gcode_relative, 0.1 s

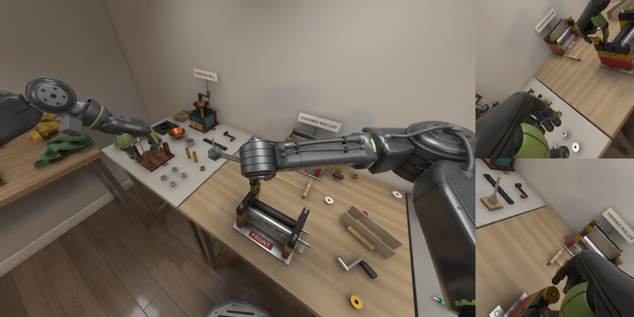R 443 -24 142, 0 0 -100, 96 -26 0, 23, tips 15 21 124, 15 73 125, 6 44 74, -10 40 66, -22 40 59. L 452 307 231, -1 0 -100, -64 77 0, 30, tips 15 -24 125, 21 -69 126, 4 -69 126, -13 -69 122, -27 -71 109. Base. Camera 107 9 552, 74 6 -67, 8 -100 0

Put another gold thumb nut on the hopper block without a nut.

T1 G91 G1 X2.0 Y-0.9 Z9.3 A0.2 B-0.1 C-0.3 S21.9
